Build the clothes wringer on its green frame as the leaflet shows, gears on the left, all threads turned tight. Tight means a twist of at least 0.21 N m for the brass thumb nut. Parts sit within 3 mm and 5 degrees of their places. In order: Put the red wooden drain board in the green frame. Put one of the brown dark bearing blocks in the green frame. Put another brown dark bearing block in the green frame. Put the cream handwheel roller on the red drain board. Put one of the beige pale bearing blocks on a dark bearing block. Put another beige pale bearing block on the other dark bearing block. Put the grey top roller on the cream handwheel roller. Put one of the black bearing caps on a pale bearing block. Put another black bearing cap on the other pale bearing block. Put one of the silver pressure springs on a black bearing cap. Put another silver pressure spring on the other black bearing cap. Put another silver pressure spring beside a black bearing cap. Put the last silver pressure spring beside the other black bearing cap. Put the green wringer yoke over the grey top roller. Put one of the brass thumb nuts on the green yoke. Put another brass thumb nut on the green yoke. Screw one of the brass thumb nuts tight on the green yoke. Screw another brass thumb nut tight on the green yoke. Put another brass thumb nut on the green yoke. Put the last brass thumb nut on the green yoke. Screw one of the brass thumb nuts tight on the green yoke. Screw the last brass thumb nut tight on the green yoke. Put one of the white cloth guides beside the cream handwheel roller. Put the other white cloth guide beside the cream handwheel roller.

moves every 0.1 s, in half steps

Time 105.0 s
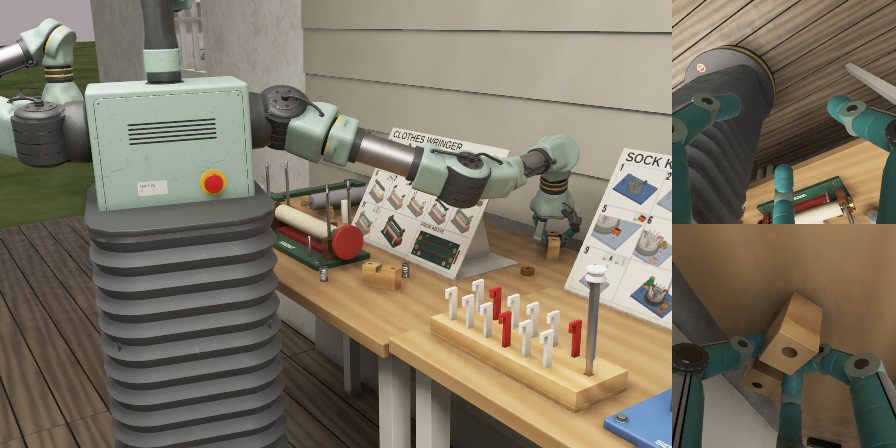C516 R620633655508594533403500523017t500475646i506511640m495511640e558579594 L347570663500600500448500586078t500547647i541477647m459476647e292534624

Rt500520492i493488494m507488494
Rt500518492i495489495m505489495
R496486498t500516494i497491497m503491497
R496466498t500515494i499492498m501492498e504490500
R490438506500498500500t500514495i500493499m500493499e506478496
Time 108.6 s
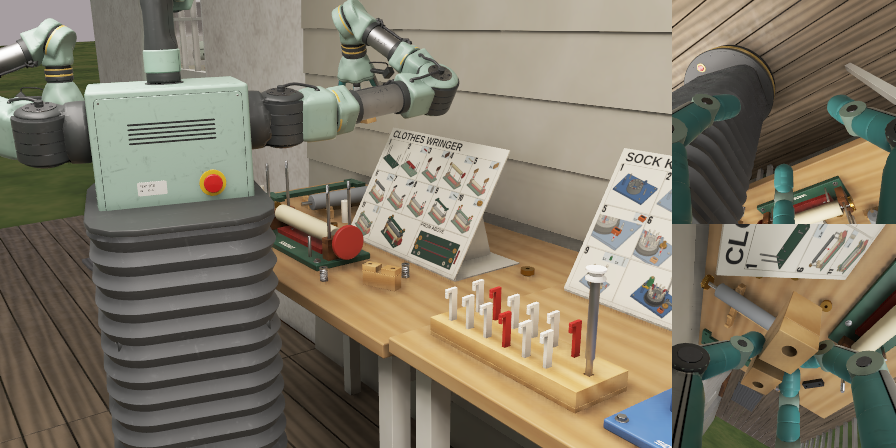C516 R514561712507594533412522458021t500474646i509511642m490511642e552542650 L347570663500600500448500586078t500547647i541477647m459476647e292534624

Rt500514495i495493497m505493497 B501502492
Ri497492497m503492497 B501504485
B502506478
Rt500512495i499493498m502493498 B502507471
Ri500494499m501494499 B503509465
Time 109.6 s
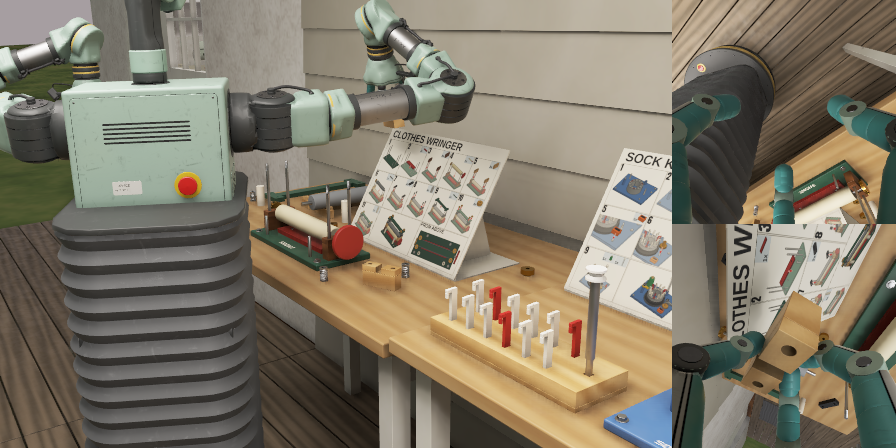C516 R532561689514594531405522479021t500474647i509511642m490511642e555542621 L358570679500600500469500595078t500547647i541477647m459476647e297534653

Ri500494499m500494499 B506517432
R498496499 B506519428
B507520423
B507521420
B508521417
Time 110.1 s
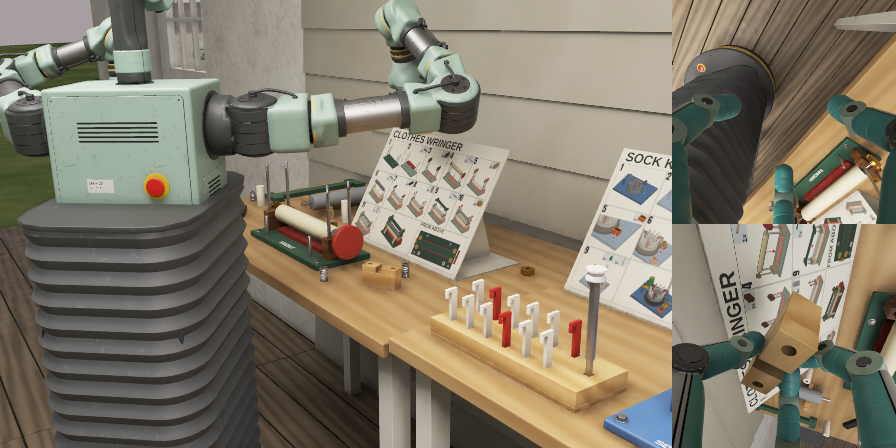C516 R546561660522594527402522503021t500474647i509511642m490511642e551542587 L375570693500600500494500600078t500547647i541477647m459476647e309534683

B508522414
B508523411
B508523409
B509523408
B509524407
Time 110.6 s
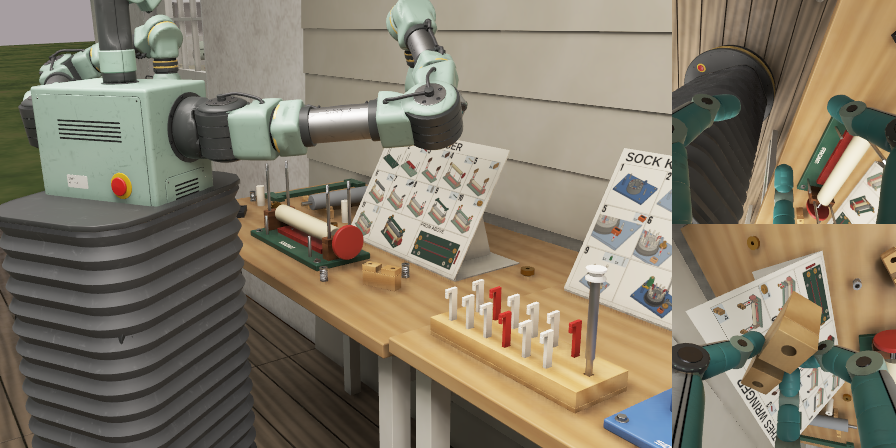C516 R552560620529594519408522533021t500474647i509511642m490511642e535542550 L400570704500600500524500597078t500547647i541477647m459476647e334534715

R498498499498500499500 B509524406
Rt500511496i499495499m501495499 B509524406
B509523407
B508523408
B508523409
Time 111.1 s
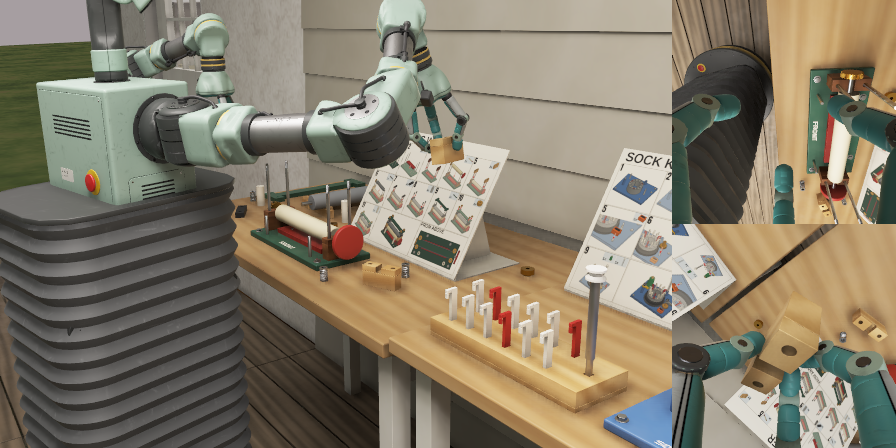C516 R546561579533594508423522560021t500474647i509511642m491511642e507542517 L428570707500600500554500584078t500547647i541477647m459476647e369534738

B508523411
B508522413
Rt500510496i500495499m500495499 B508521416
B508521420
B507520423
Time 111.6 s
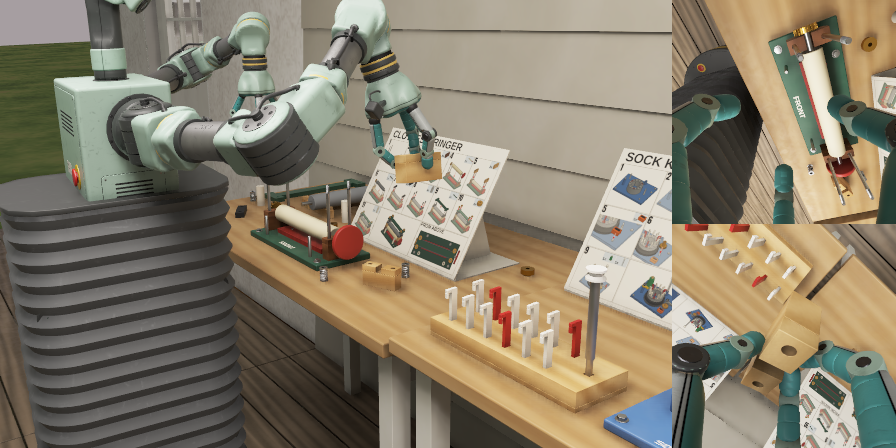C516 R528561544534594498444522580021t500474647i509511643m490511642e474542497 L453570701500600500576500565078t500547647i541477647m459476647e406534748

B506519427
B506517431
B506516437
B505515441
B504514447
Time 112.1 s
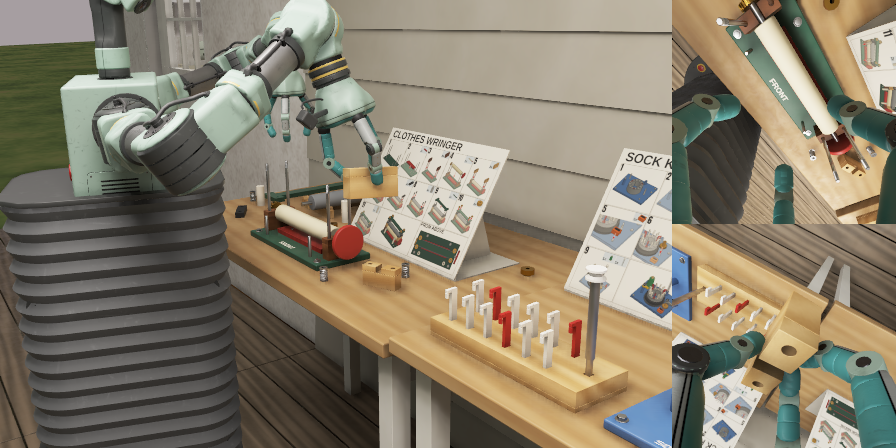C516 R508561521533594490465522591021t500474647i509511643m490511642e444542488 L471570692500600500589500545078t500547647i541477647m459476647e436534748

B504513452
B503511459
B503509464
B502507471
B502506477
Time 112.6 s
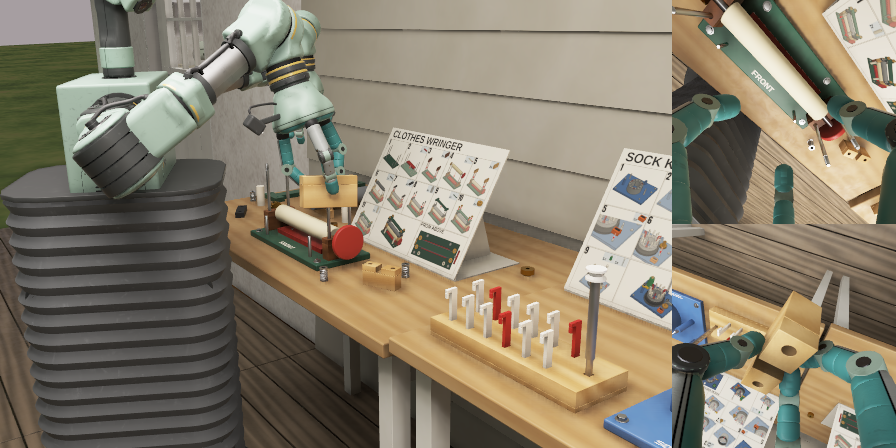C516 R493561511531594485478522595021t500474647i509511643m490511642e425542486 L481570684500600500595500532078t500547647i541477647m459476647e454534745

B501504484
B501503490
hold
hold
hold
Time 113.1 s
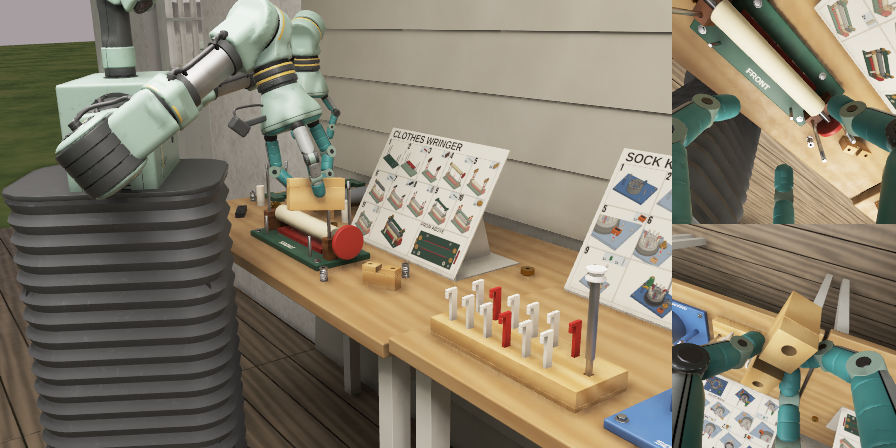C516 R490561508530594484481522596021t500474647i509511643m490511642e421542487 L483570682500600500596500529078t500547647i541477647m459476647e458534744

hold
L504502484500494500500t500498500i498501500m502501500
L510506463500488500500t500494499i492505499m508505499
L520516430500478500500t500496500i495503500m505503500
L528524402500474500500t500488498i486508497m514508497
L532536375500472500500t500500501i501499500m499499500
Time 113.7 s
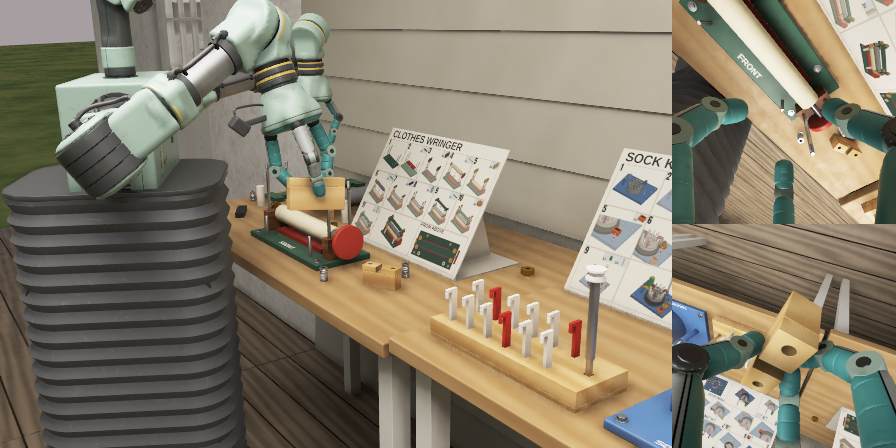C516 R490561509530594484481522596021t500474647i509511643m490511642e421542487 L486573673500600500592500539063t500541646i534481646m467481646e465535736

L533544362500472500500t500501501i501499501m498499501
L533554357498470499500t500503501i505497501
L533564360499470497500t500499500i500500501m499500501
L541578371499468497500
L548590383499468497500t500497500i498501500m502501500e536576381
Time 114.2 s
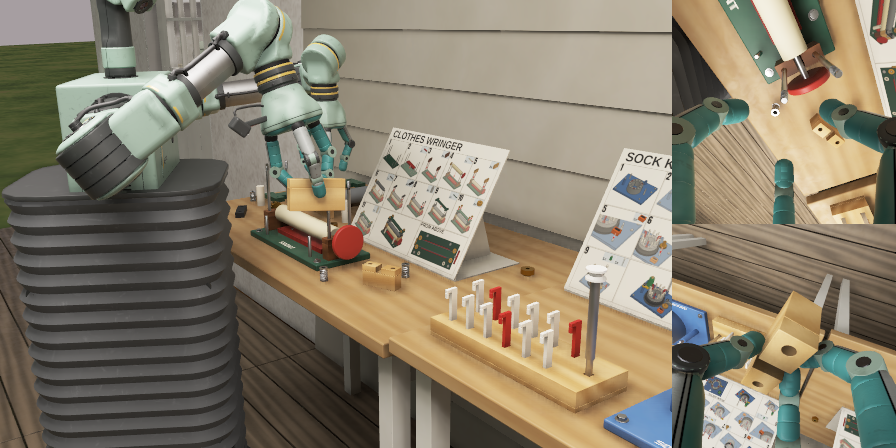C516 R490561508530594484481522596021t500474647i509511643m490511642e421542487 L494585643500600501582500557064t500540647i534480647m465480647e479544710

L559602398498468499500t500495499i494504498m507504498
L565608408498468499500t500497500i498501500m503501500
Rt500509497i499496499m501496499 L573612414498470499500t500495499i493504499m507504499
L577610420499474497500t500501501i501499501m499500501e504554401
L575602428499478497500t500500501i501499500
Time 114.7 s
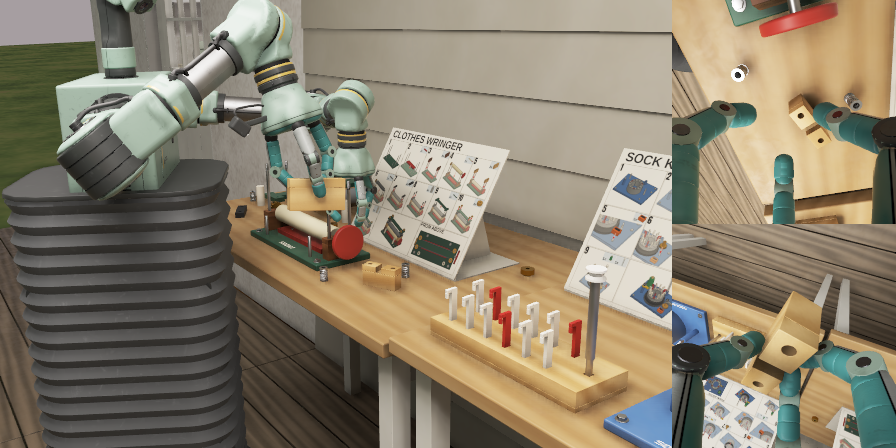C516 R490561508530594484481522596021t500474647i509512643m491512642e421542487 L508607623499600500567501574051t500535646i529483646m471484646e483560688

L569592439499482497500t500501500
L554572451499486497500m499499500e493522422
L540552466499490497500
Rt500508497i500496499m500496499 L523526482499494497500
hold
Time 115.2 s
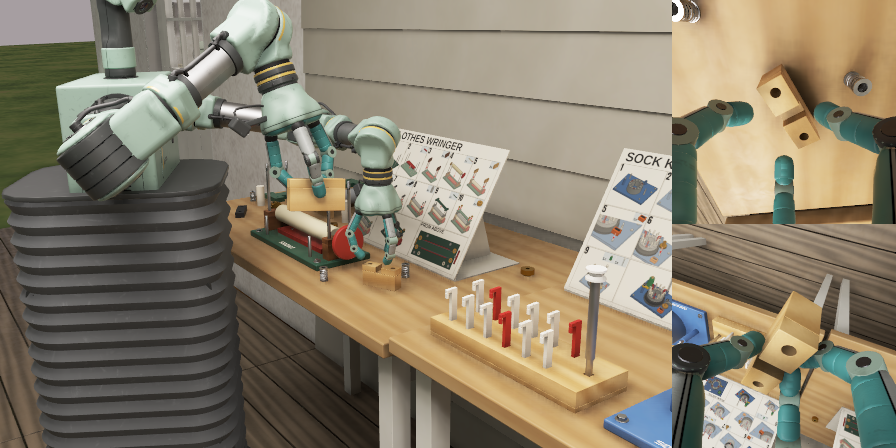C516 R490561508530594484481522596021t500474647i509512643m491512642e421542487 L518622613500600501559500580056t500536646i531482646m469482647e482564673

hold
L498498504
hold
Rt500509497i499496499m501495499
L498506504
L496520503
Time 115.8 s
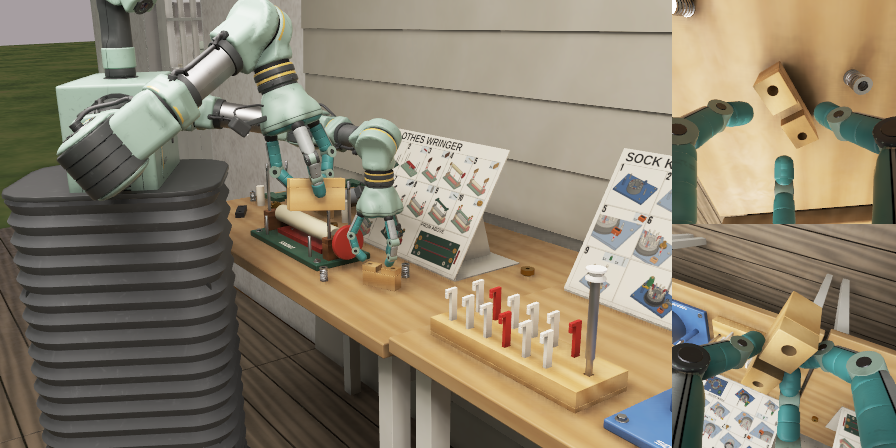C516 R490561508530594484481522596021t500474647i509512642m491512642e421542487 L519623612500600500559500581056t500536646i531482646m469482647e482564672

L495534504
L496540503
L496536503
Ri500496499m500496499 L496530503
L498520504
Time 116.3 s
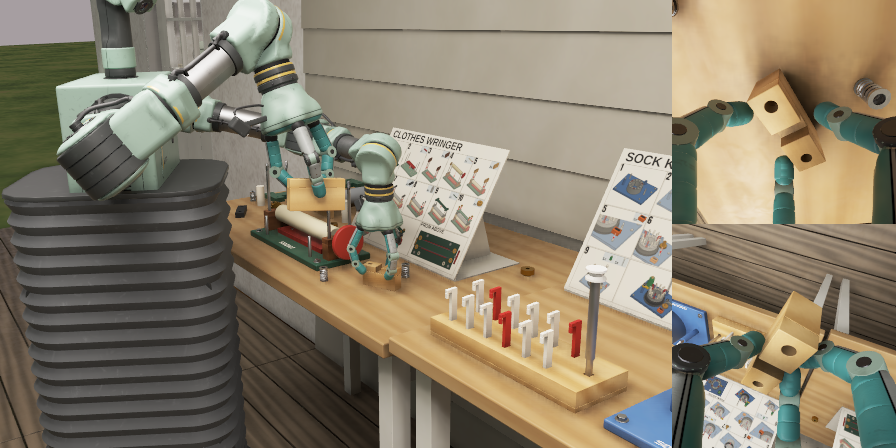C516 R490561508530594484481522596021t500474647i509512642m491512642e421542487 L519631612500600500559500581056t500536646i531482646m469482647e481569672

Rt500508497
hold
hold
Rt500509497m501496499 L497496501t500492500i493504500m508504500
Lt500489500i490506500m511506500
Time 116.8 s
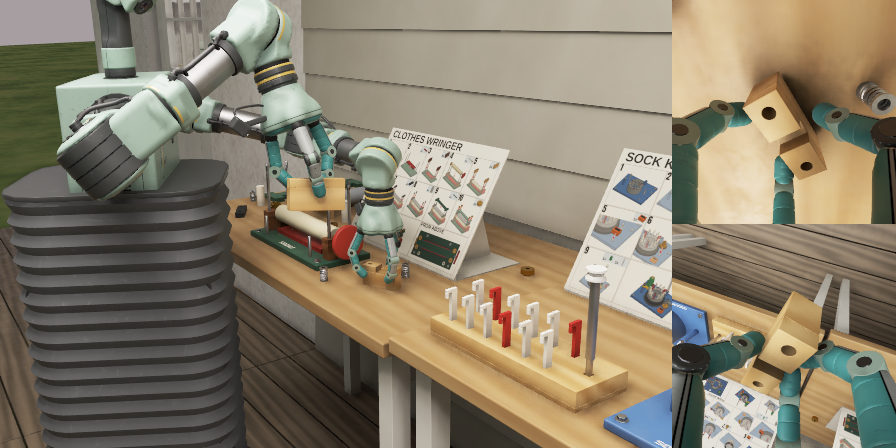C516 R490561508530594484481522596021t500474647i509512642m491512642e421542487 L519632612500600500559500581053t500534646i530482646m470483647e481570672

Lt500489500i490506500m511506500
Lt500490500i490506500
Lt500501500i496502500m500501499
Li496503500
Lt500491497i493506496m509507496
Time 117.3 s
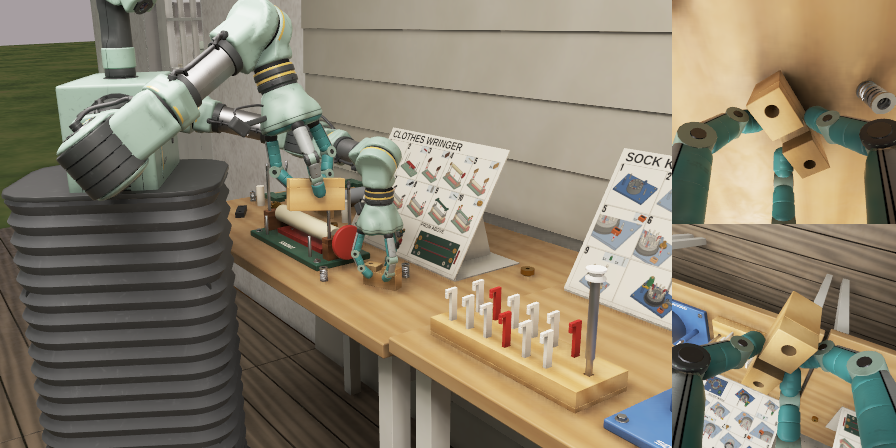C516 R490561508530594484481522596021t500474647i509512642m491512642e421542487 L519632612500600500559500581035t500527647i520487647m479487646e481570672

Lt500477490i477515486m525515486
Lt500466482i466521472m537522473
Lt500463478i468523471m532523472
Li476521477m524521477
Lt500465479i477521478m523521478
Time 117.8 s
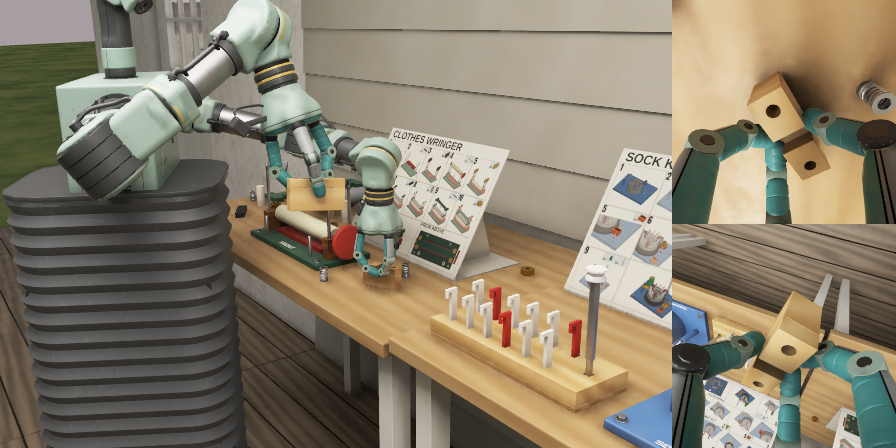C516 R490561508530594484481522596021t500474647i509512642m491512642e421542487 L519632612500600500559500581017t500525647i506489641m495489641e481570672

Lt500466481i478520479m522521479
Lt500468482i479520480m521521480
Lm520520480
Lt500469483i480519482m520520481
Li481519482m519519482
hold
Lt500470484i481519483
L496496503m518519483
Li482519483
hold
L498496504
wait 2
R497496523495488504500 L496478503
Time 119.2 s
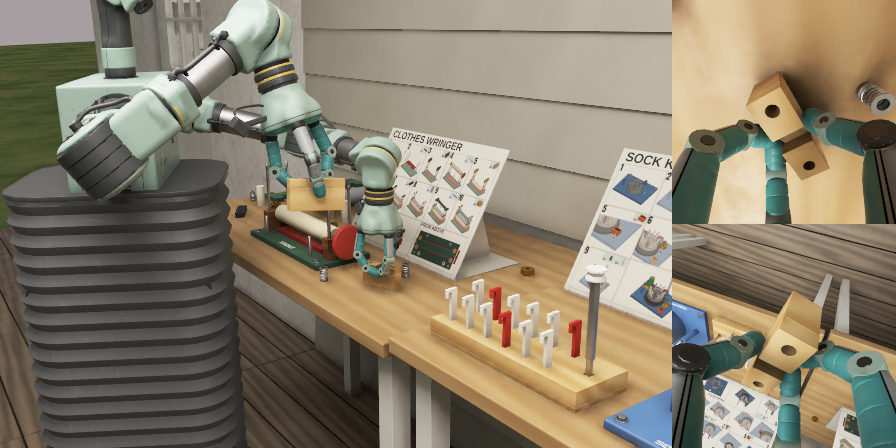C516 R490561508530594484481522596021t500474647i509512642m491512642e421542487 L519632613500600500559500581017t500524646i506489641m495489641e481570672

R500498547491472509500e529484510 L495456504500498500500
R502500589486446520500e549466518 L486422513500490500500
R504502619480426526500e567442532 L476398526500482500500
R507504645477408531500t500508497i500497499m500496499e585430545 L460376538500472500500
R507506658477398536500e600428560 L452364550502468501500
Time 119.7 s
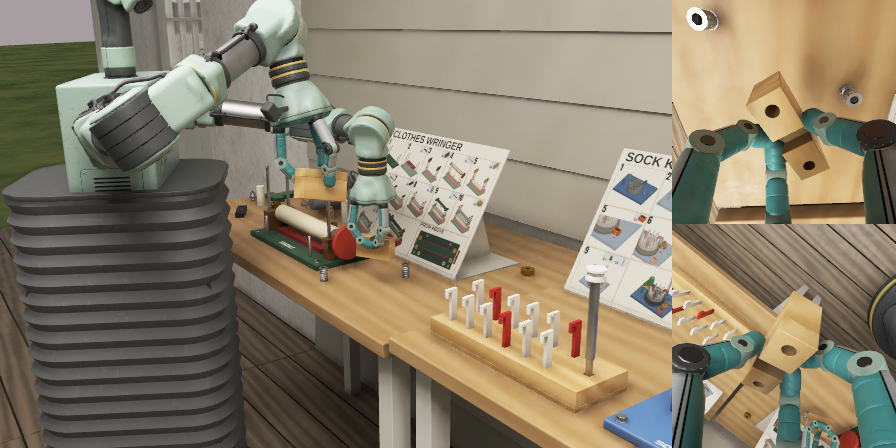C516 R491562529522596485438526574021t500474647i510512642m491512642e431534491 L515614617500600500550500587017t500524646i506489641m495489641e483562678

R508508664481394537500e612436575 L446358558501466503500
R509512666483390538500t500509497i498496499m501495499 L442360565501464503500
R515516665488390537500t500510496i497496498m502495498 L439368575501464503500
R515520665491388536500t500511496i499493499m501493499 L435376584502464501500
R517522664495390536500t500513496i499492499m502492499 L432390598502464501500
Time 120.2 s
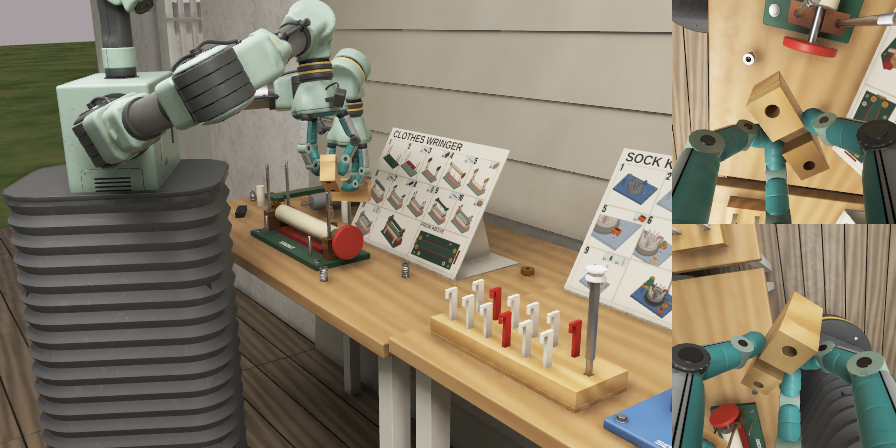C516 R494566563507599485400508503021t500475647i509512642m491512642e455523509 L504587631500600501526499597017t500524646i506489641m495489641e483546694

R516522666499388538500t500512496m502493499 L427408611502464501500
R516522666501388537500 L426432626503464504500
R514522666504388536500t500510496i502495500m498495500 L427454638503466504500
R510524665510390534500t500508497i504497501m496496501 L431476644503464504500
R508524664511390535500t500506498i505498502m494497502 L433492648504462502500e434496637
